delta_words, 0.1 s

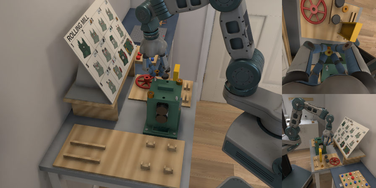R 68 688 991, 16 99 1, 68 -10 -73, 22, tips 0 -20 156, 20 0 157, 0 20 157, -20 0 157. Base. Camera 849, 0 63 77, 100 0 0

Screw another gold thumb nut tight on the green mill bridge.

R left 9 up 40 near 36 ccw 4 tipright 1 close 15t500504498i492500497m500493497r507500497 B500500500
